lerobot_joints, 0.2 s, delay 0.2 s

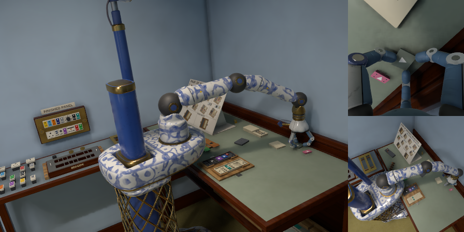R joints 15 78 -25 45 28 62 -34, 636 -263 7, 0 0 -100, 100 -2 0, 39, tips 0 -28 133, 24 14 132, -24 14 132. Torso joints 583. Base. Camera -596 -1138 760, 48 81 -34, 83 -54 -13
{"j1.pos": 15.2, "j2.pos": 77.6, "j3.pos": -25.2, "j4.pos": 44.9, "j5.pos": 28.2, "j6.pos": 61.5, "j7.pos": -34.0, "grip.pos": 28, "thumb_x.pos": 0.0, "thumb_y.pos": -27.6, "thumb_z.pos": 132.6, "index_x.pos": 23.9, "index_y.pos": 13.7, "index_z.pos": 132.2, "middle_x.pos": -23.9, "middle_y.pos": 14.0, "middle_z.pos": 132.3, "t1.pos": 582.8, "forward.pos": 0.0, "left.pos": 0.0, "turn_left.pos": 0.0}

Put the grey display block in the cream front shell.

{"j1.pos": 15.0, "j2.pos": 76.3, "j3.pos": -25.3, "j4.pos": 45.7, "j5.pos": 27.9, "j6.pos": 62.1, "j7.pos": -34.1, "grip.pos": 17, "thumb_x.pos": 0.0, "thumb_y.pos": -24.1, "thumb_z.pos": 130.9, "index_x.pos": 19.8, "index_y.pos": 10.8, "index_z.pos": 130.2, "middle_x.pos": -19.9, "middle_y.pos": 11.8, "middle_z.pos": 130.5, "t1.pos": 582.9, "forward.pos": 0.0, "left.pos": 0.0, "turn_left.pos": 0.0}
